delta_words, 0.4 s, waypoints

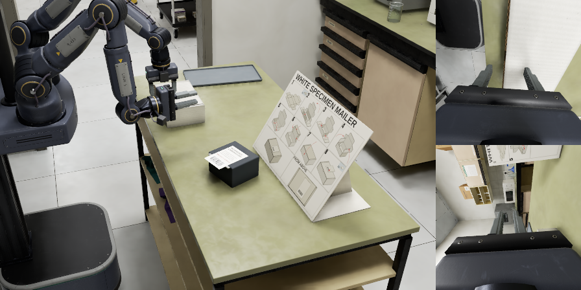R -85 739 1471, 90 0 44, 0 100 1, 21. L -207 829 1661, 1 100 0, 95 -1 31, 70. Base. Camera 1740, 0 53 85, 100 0 0

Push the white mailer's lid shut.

R right 0 tipaway 0 L down 10 tipaway 0 open 1 B500500500
